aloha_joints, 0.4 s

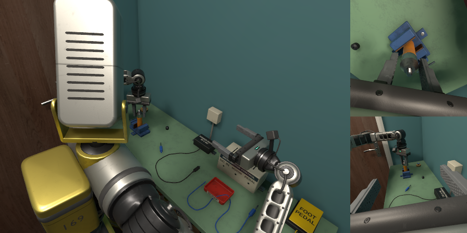R joints 35 33 -10 105 -62 76 -52, 429 -104 299, 0 100 -7, 99 0 10, 110. L joints 72 81 -73 109 -93 91 -107, 380 398 109, 0 0 -100, -71 70 0, 39. Torso joints 397. Base. Camera -71 -407 766, 53 61 -59, 79 -62 6
[1.260, 1.409, -1.270, 1.898, -1.622, 1.581, -1.866, 0.35, 0.615, 0.577, -0.171, 1.831, -1.090, 1.335, -0.911, 1.00, 0.397, 0.000, 0.000, 0.000]

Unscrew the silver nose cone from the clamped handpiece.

[1.342, 1.414, -1.360, 1.900, -1.612, 1.567, -2.497, 0.02, 0.615, 0.577, -0.170, 1.831, -1.089, 1.335, -0.911, 1.00, 0.397, 0.000, 0.000, 0.000]
